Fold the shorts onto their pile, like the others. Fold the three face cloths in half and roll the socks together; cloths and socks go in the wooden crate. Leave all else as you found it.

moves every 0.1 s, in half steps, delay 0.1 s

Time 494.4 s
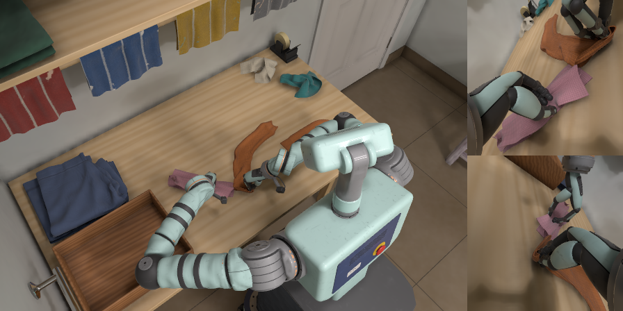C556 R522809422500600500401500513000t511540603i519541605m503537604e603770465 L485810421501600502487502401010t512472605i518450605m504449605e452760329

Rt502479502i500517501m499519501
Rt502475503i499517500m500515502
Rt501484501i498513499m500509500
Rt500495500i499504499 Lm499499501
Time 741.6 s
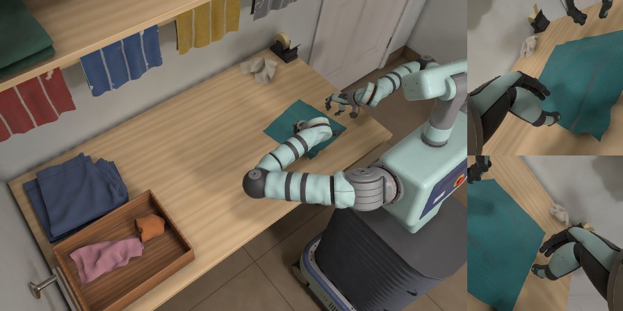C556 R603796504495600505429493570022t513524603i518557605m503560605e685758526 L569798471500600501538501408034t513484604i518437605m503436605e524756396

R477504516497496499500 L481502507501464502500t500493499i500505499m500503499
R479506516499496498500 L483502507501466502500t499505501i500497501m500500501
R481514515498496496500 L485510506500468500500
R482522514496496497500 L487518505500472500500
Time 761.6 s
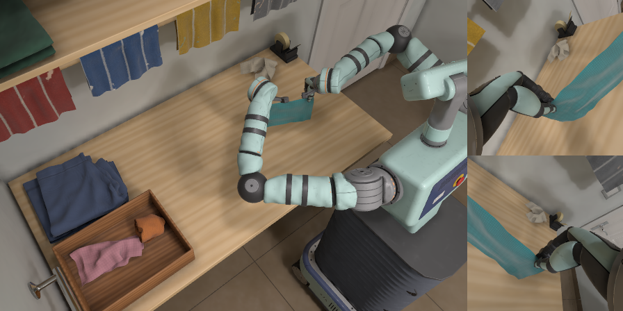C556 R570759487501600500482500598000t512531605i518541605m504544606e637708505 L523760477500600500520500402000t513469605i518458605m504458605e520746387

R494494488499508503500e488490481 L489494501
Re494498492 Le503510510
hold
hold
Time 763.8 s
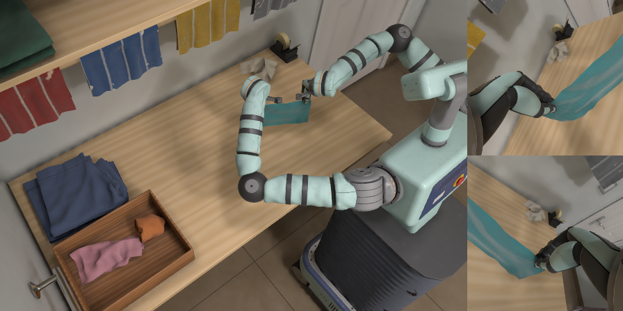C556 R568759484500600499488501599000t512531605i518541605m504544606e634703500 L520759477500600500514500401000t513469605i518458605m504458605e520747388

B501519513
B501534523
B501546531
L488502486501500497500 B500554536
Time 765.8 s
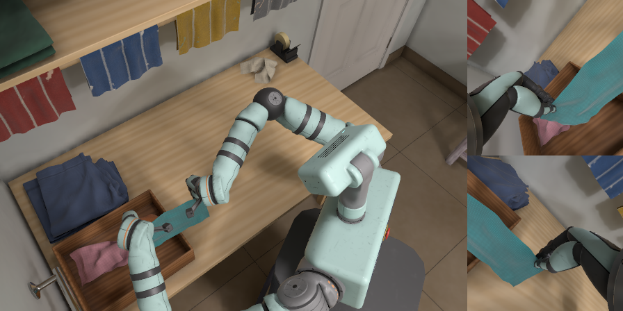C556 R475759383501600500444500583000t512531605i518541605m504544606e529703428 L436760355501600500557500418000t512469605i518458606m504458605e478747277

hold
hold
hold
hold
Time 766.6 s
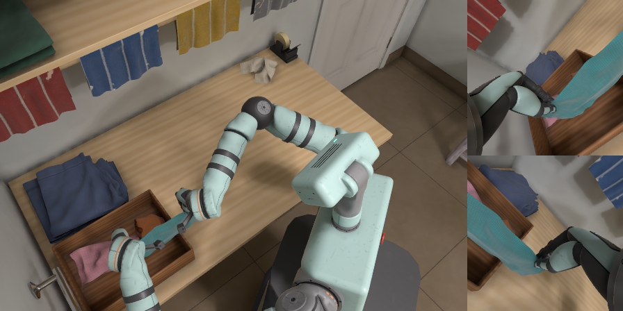C556 R471759375500600500441500581000t512531605i518541605m504544606e522703421 L433759345500600500560500420000t512469605i518458606m504458605e477747268

hold
R504496503
hold
hold
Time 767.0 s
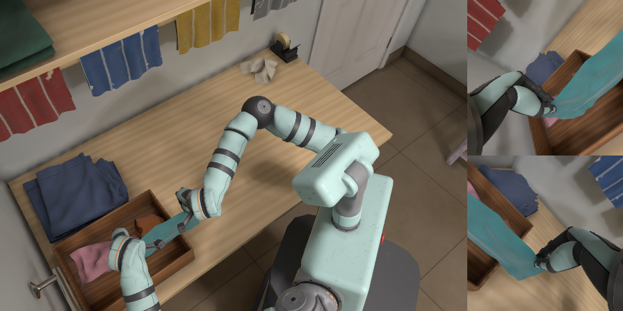C556 R471759376500600500441501581000t512531605i518541605m504544606e522703421 L433759346500600500560500420000t512469605i518458606m504458605e477747268

hold
hold
hold
hold
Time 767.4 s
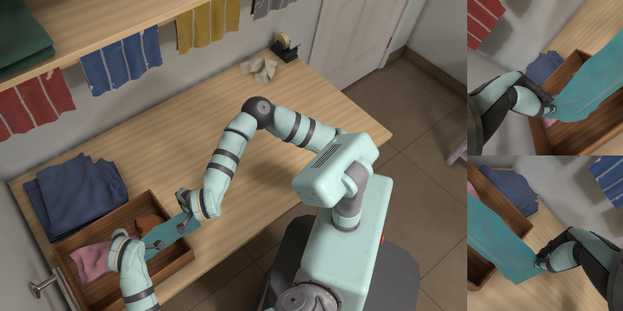C556 R471759375500600500441500581000t512531605i518541605m504544606e522703421 L433759346500600500560500420000t512469605i518458606m504458605e477747268

hold
hold
hold
hold
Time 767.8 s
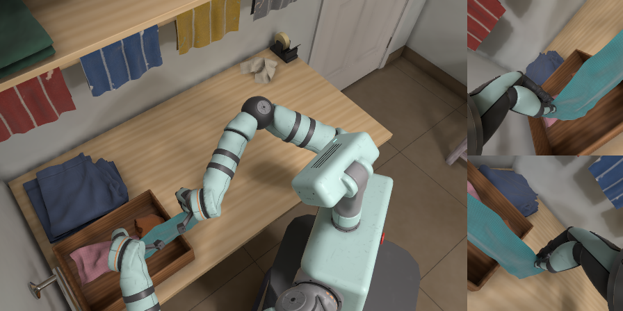C556 R471759375500600500441500581000t512531605i518541605m504544606e522703421 L433759346500600500560500420000t512469605i518458606m504458605e477747268

hold
hold
hold
hold
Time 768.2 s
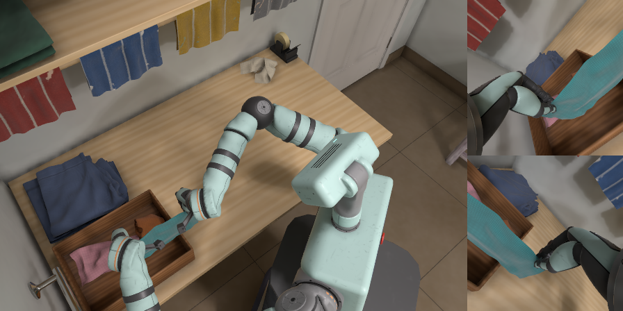C556 R471759375500600500441500581000t512531605i518541605m504544606e522703421 L433759346500600500560500420000t512469605i518458606m504458605e477747268

hold
hold
hold
hold
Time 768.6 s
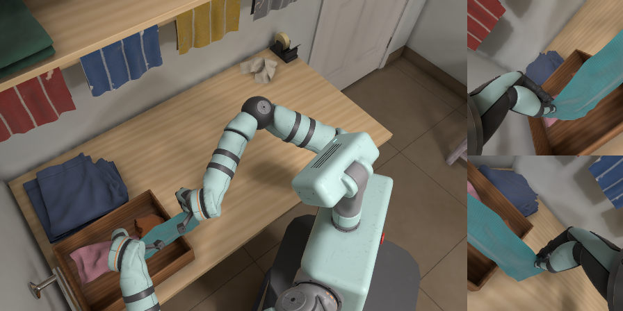C556 R471759375500600500441500581000t512531605i518541605m504544606e522703421 L433759346500600500560500420000t512469605i518458606m504458605e477747268

hold
Li497524486
hold
hold
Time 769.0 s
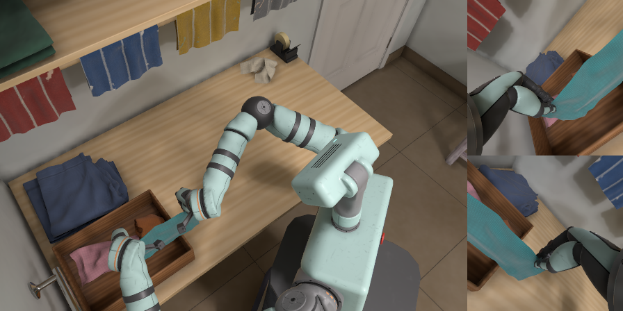C556 R471759375500600500441500581000t512531605i518541605m504544606e522703421 L433759346500600500560500420000t512469605i518458606m504458605e477747268

R496498488497500499500 L494496489499500498500
R487498475496500497500 L487498475496500497500
R482500469496498497500 L483500468496500497500
R481500467496498497500 L482500466496500497500
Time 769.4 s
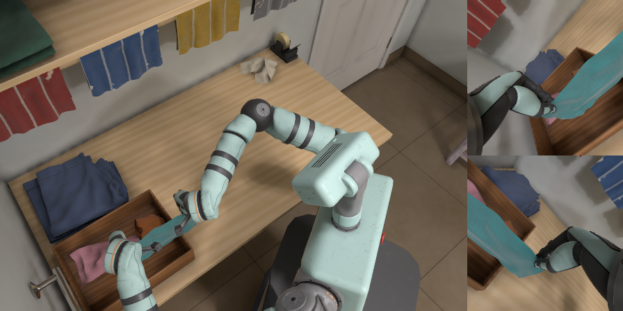C556 R470759373502600498441502581000t512531605i518541605m504544606e521704418 L431759343501600499560498420000t512469605i518458606m504458605e477746267

R481502467495500498500 L482500466494498497500
R483504468494500497500 L482502466494498497500
R487508471494498497500 L486506469494500497500
R490512472492498497500 L489510470491500496500
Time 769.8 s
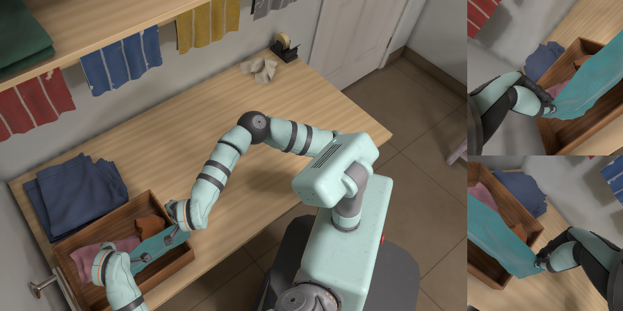C556 R465760365505600495441507581000t512531605i518541605m504544606e519707410 L427760335504600495561493421000t512469605i518458606m504458605e478745265

R494522471491500496500 L492520472490500494500
R498530474490500494500 L496530475489500492500
R499538480489500492500e490546489 L501540479489500492500
R500544487489500492500 L502544486490500494500
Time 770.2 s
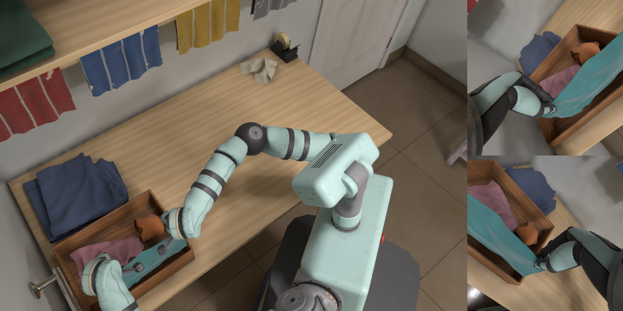C556 R463766358509599488441514580000t512531605i518541605m504544606e517713405 L424766328509599488560485421000t512469605i518458606m504458605e479745264

R503546494491500496500 L502542495493498495500
R504540500494500497500 L504538498494500497500
R504536503495500498500 L504536500494500497500
R503532501496500497500 L504532503496500497500
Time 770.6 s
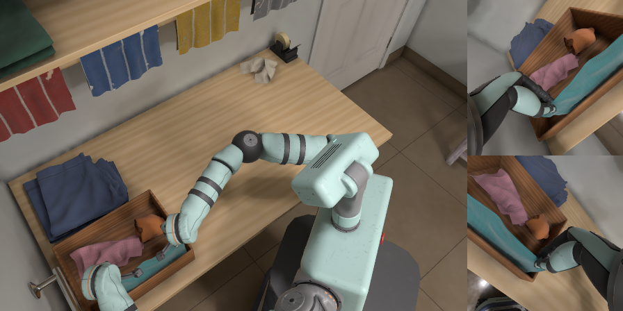C556 R462776356514597482442523578000t512531605i518541605m504544606e515721406 L424776326513597482559478423000t512469605i518458605m504458605e479749264

R503528501496498497500 L504528503496500497500
R505524502 L503524501
R505514502498500501500 L503512501
hold
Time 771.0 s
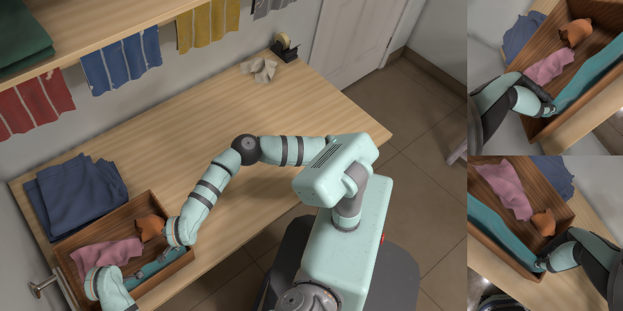C556 R463783356515597480442525577000t512531605i518541605m504544606e515726407 L424783326516597479559474423000t512469605i518458605m504458605e479752265

R503496501
hold
L503496501
hold
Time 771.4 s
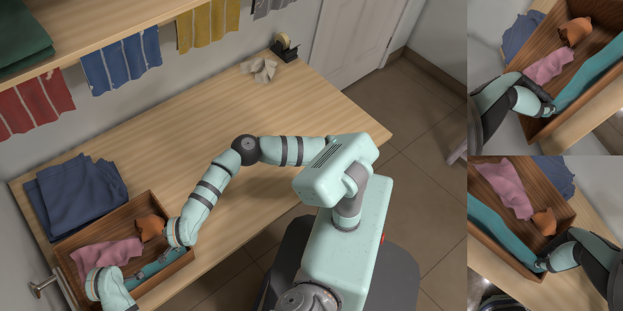C556 R463784356515597479442526577000t512531605i518541605m504544606e515727407 L425784326515597480559474423000t512469605i518458605m504458605e479752265

hold
L502496504
hold
L503496501
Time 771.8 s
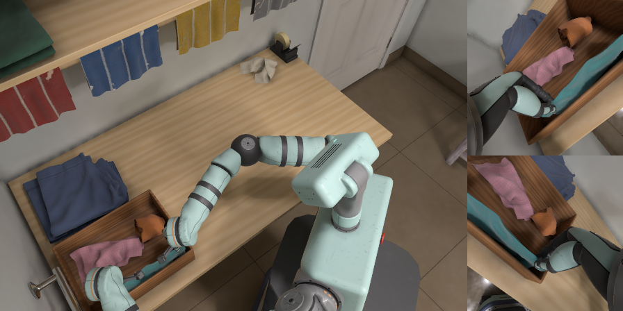C556 R463784356515597479442526577000t512531605i518541605m504544606e515727407 L424784326516597480559474423000t512469605i518458605m504458605e479752265

hold
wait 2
R499502507499500498500 L500502504499500498500
R495506512498500496500 L497506511496500497500
R490510516495500496500 L491508514496500497500
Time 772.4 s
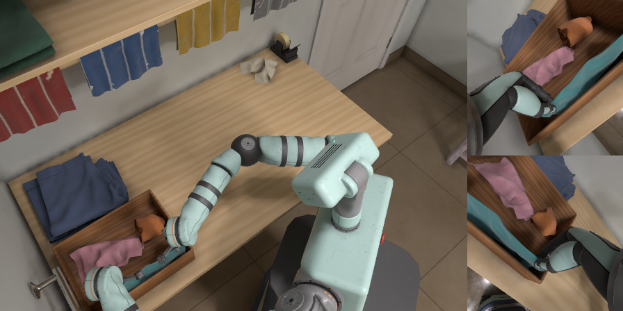C556 R462784356515597479442526577000t512531605i518541605m504544606e515727407 L424784326516597479559474423000t512469605i518458605m504458605e479752266

R490512519494500497500 L490510516496500497500
R489512522494500497500 L490512519494500497500
R487512523494500497500 L486512521493500495500
R487512523494500497500 L484512522493500495500
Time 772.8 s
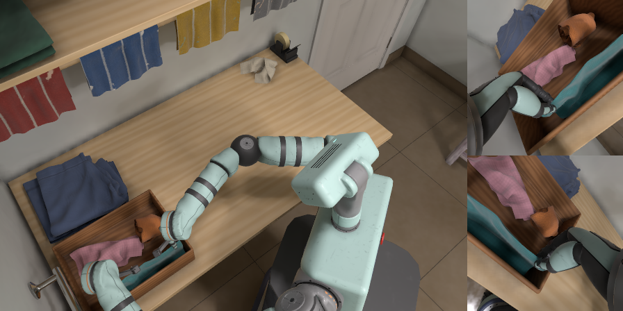C556 R459787360519595475443531576000t512531605i518541605m504544606e515730409 L422787330519595476558469424000t512469605i518458605m504458605e477753272

R487514523493500495500 L487514523491500496500
R488514520493500495500 L489516522492500497500
R490516519493500495500 L490516519494500497500
R490516519494500497500 L490514516493500495500
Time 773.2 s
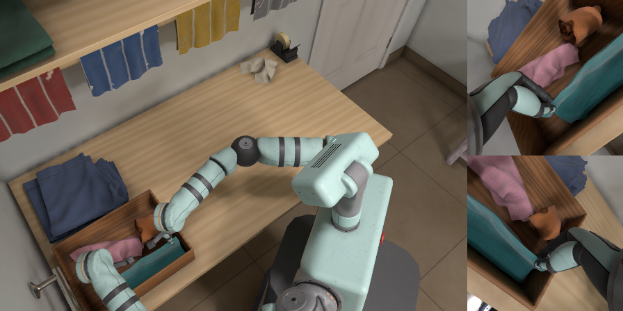C556 R456791364523593470445537574000t512531605i518541605m504544606e515734411 L418791334523593470557463426000t512469605i518458605m504458605e474753281

R493516517494500497500 L492514515494500497500
R494514514494500497500 L494512514495500498500
R497510511496500497500 L496510509496500497500
R500504504 L500504504
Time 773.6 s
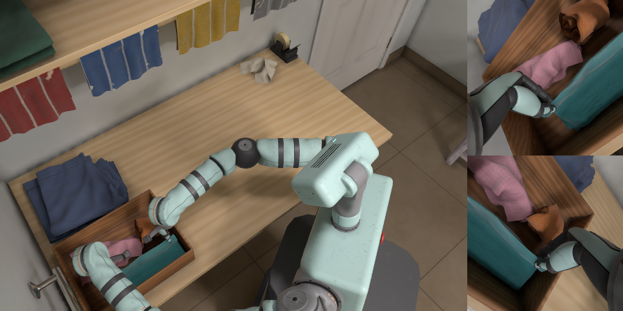C556 R453795368526590466446543572000t512531605i518541605m504544606e515738412 L415795338526590466555457428000t512469605i518458605m504458605e472753289

L503498501498500501500
hold
hold
hold
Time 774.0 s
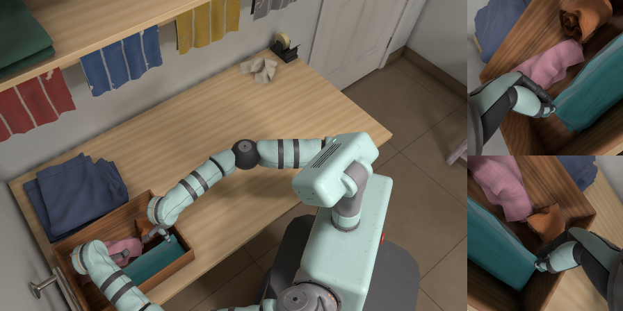C556 R453796368526590465446544572000t512531605i518541605m504544606e515739411 L415796338527590465555456429000t512469605i518458605m504458605e472753291

hold
R500502504497500499500 L501504506499500498500
R497508508496500497500 L497510511496500497500
R497512511496500497500 L495516512495498496500
R497514511495500498500 L493518513495500494500
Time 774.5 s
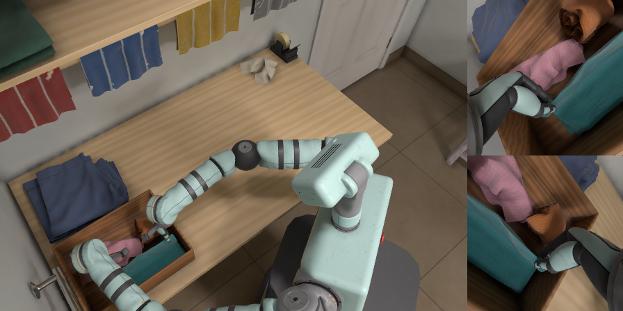C556 R452797369527589464447545572000t512531605i518541605m504544606e515740411 L414798339528589464554455429000t512469605i518458605m504458605e472753294

R497512511494502497500 L495520512493500495500
R497510511 L497520511494500497500
R499510507497500499500 L497516508495500498500
R500508504497500499500 L499512507495500498500
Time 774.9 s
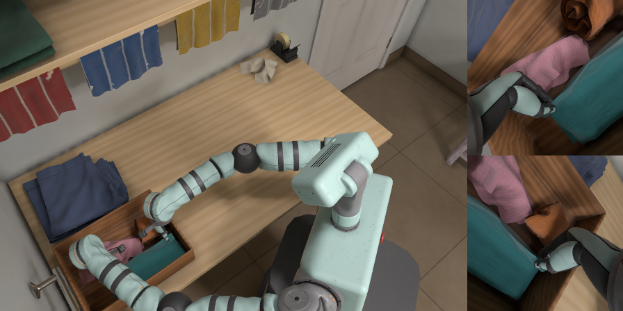C556 R450801371529587461448549570000t512531605i518541605m504544606e515742410 L412803342532586460552449432000t512469605i518458605m504458605e472752304

R504502503497500499500 L504506503
hold
hold
hold
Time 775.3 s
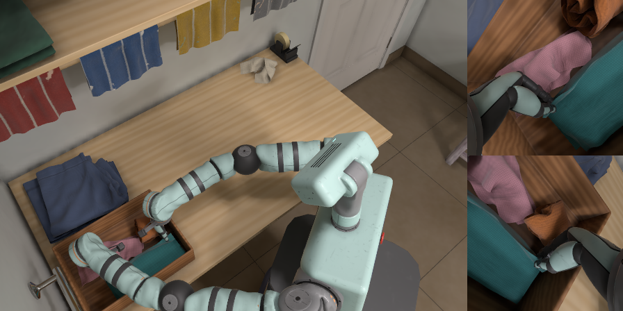C556 R450802371530586459449551569000t512531605i518541605m504544606e515743409 L411805342533585458552447433000t512469605i518458605m504458605e472751310

hold
hold
L509494500
R505496504 L511494499
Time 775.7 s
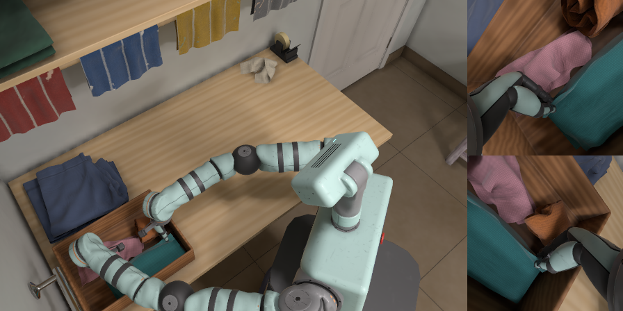C556 R450802371530586459449550570000t512531605i518541605m504544606e515743409 L411805342533585458552447433000t512469605i518458605m504458605e472751310

hold
R505496502
hold
hold
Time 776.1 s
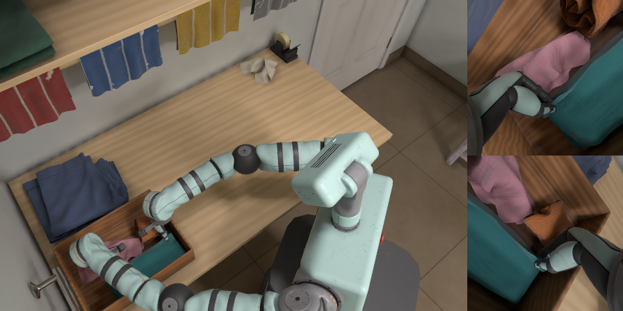C556 R450802372530586459449550570000t512531605i518541605m504544606e515743410 L412805342533585458552447433000t512469605i518458605m504458605e472751308

Rt505535481i498480489m500488493 Lt505465481i497521488m500510494
Rt503520491i499492495m500496496 Lt503479491i499509495m499501497
R504496500t501501498i500509501m499507499 Lt501499498i500493500m499491500
Rt500492499i500513500m499511499 Lt500508499i499486501m500488500
Rt500490500i500514500m499511500 Lt500510500i499486500m501488501
Ri500509500 Li499491499m500493500
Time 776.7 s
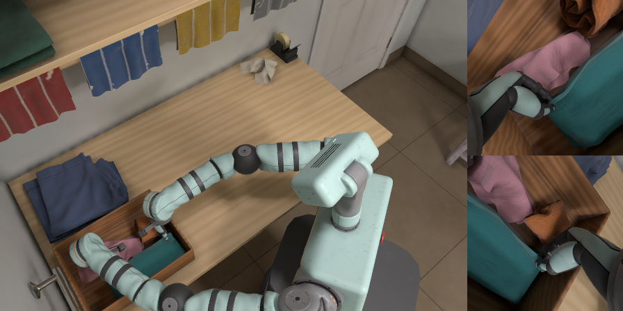C556 R450802371530586459449550570005t513531604i518548605m504550605e515743410 L412805342533585458552447433005t513469604i518452605m503450605e472751308

Ri500503500m500502500 Lt500504500i500497499m500498500
Rt500499500 Lt500501500
Li500501500
hold
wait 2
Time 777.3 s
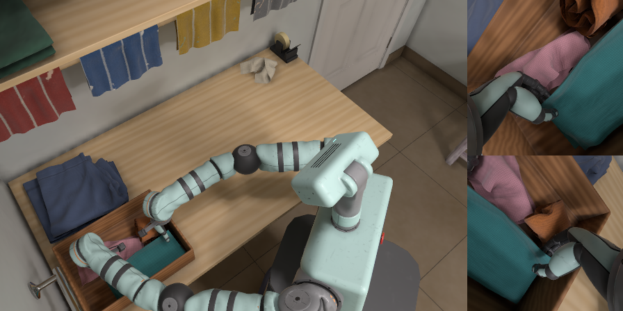C556 R450802371530586459449550569020t512523604i518556605m503556605e515743410 L412805342533585458552447433020t512477604i517444605m503444605e472751308

R499484507 L499488507501500502500
R496474513 L494478514504500503500
R497468515503498501500 L495470516505500504500
R498462513 L497464515505500506500
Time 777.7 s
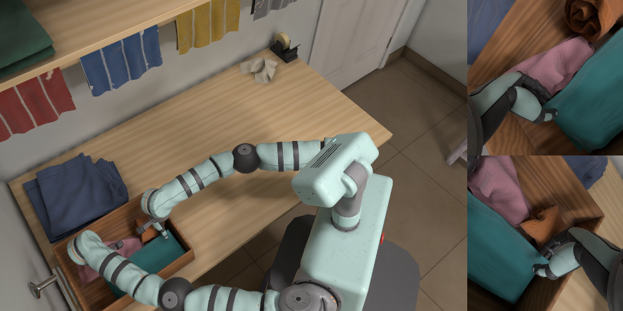C556 R449799373530586460449550570020t512523604i518556605m503556605e515742410 L410803344532586460552449432020t512477604i517445605m503444605e472749311

R498458510507498505500 L501458511509500509500
R503456510512498510500 L508450507512500510500
R506454508514496510500 L513446504514500510500
R509452509514494510500 L514444506514500510500
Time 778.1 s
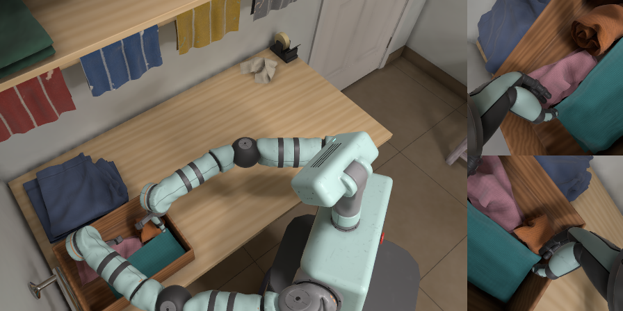C556 R448791375526590466445543572020t512523604i518556605m503556605e515737412 L409794347526591466555458428020t512477604i517445605m503444605e471748306

R516452510513492511500 L517446507514500510500
R522456511513492511500 L522448507512500510500
R525458514512490510500 L522450504512498510500
R530460514509490509500 L524454503513498507500
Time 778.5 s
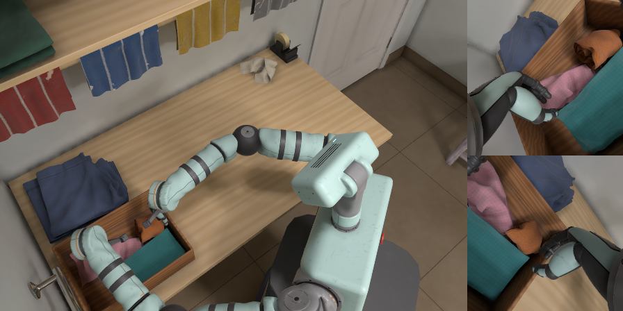C556 R451781378520595478437530572020t512523604i518556605m503556605e515730418 L413783349518595476558470425020t512477604i517445605m503444605e471749295

R532462513509492509500 L526458502511500508500
R534466514509492509500 L523460501510500506500
R533472512508492507500 L521466501509500504500
R528476510506494503500 L519472501507500505500
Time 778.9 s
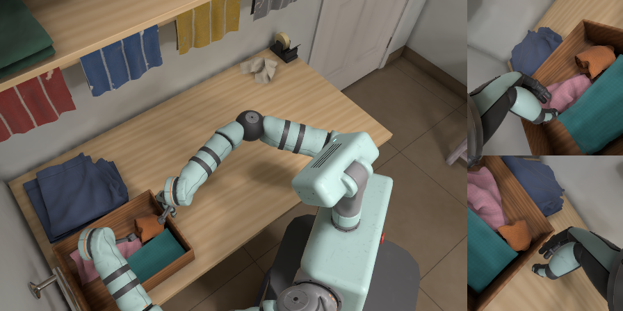C556 R457774381514598486431520569020t512523604i518556605m503556605e518724427 L417774349513598484560480423020t512477604i517445605m503444605e472748287

R517486507 L514484502
R506494503
R503498501500500500500
hold
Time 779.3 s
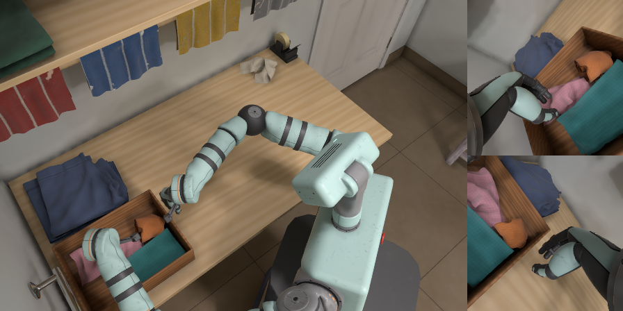C556 R460772382513598488429518568020t512523604i518556605m503556605e519721429 L419772349511599486561483422020t512477604i517445605m503444605e472748284

hold
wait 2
R503496501 L501496502
L499496503
hold
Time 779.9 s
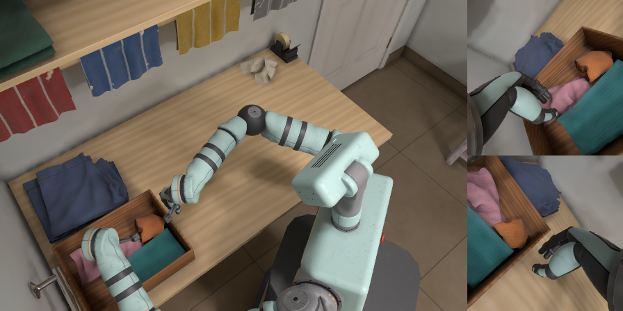C556 R460772382513598488429518568020t512523604i518556605m503556605e519721429 L418772349511598486561483422020t512477604i517445605m503444605e472748284

hold
hold
B499497496
B496487484
B491474468
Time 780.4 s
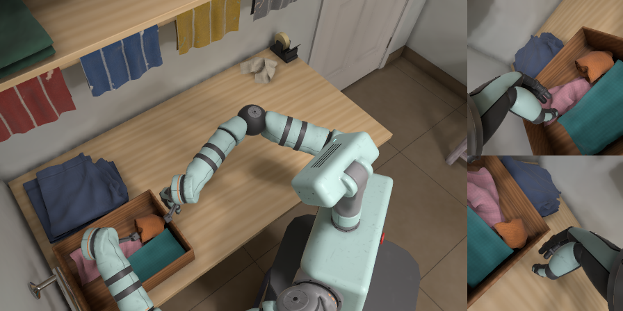C556 R460772382513598488430518569020t512523604i518556605m503556605e520721430 L418772350511598487560483422020t512477604i517445605m503444605e472748285

B486462454
B482453443
B480449436
B479448435
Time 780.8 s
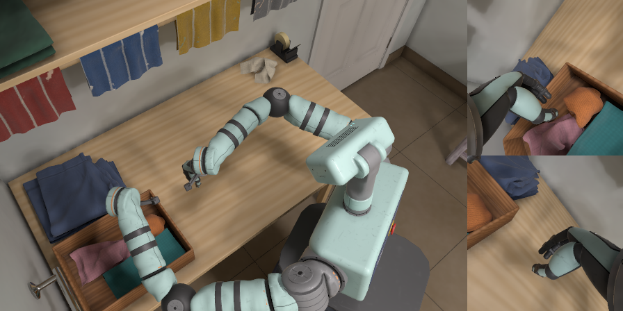C556 R478772412511598486439518578020t512523604i518556605m503556605e544721451 L432772385509598485549482415020t512477604i517445605m503444605e477748313

B481451438
B484458447
B488468460
B493480476
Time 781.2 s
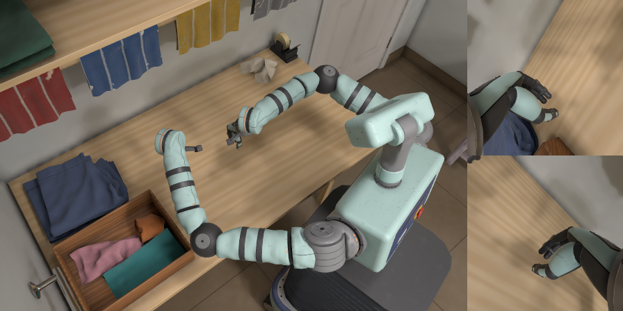C556 R510772447508598484455518587020t512523604i518556605m503556605e580721473 L460771430505598483533482407020t512477604i517445605m503444605e489748350

B497491489
B500490489
B502479477
B503465463
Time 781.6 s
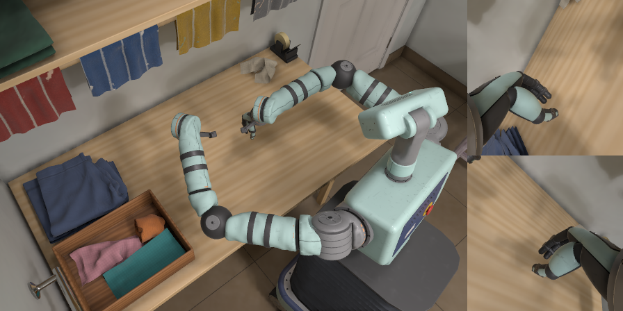C556 R519772456508598484460517590020t512523604i518556605m503556605e592721478 L468772441505599484527483405020t512477604i517445605m503444605e495748361

B504453451
B504445442
B503441438
B502442439
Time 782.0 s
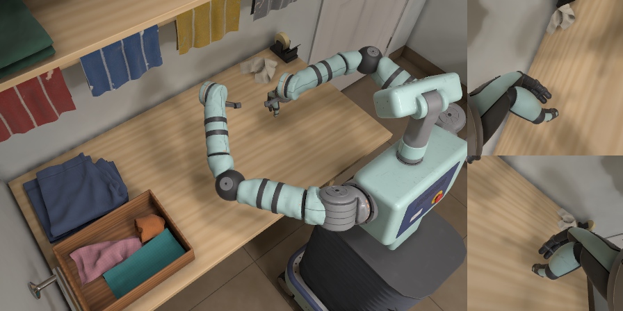C556 R546772486505598483473518595020t512523604i518556605m503556605e622721498 L494772479502598482513482402020t512477604i517445605m503444605e507748396

B502447443
B503455450
B503465462
B502477475
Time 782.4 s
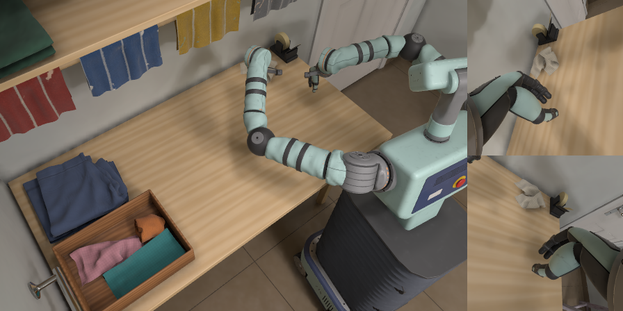C556 R584772515502598482490518598020t512523604i518556605m503556605e659721512 L531771517499598482496482402020t512477604i517445605m503444605e529748432

B500490489
hold
hold
hold
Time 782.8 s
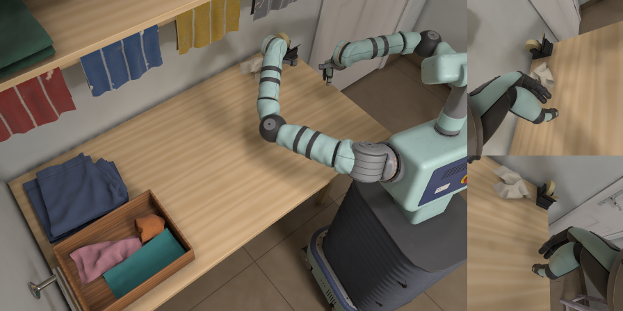C556 R594772521501598482495518598020t512523604i518556605m503556605e669721515 L541772526498598482491482402020t512477604i517445605m503444605e536748441

hold
hold
hold
hold
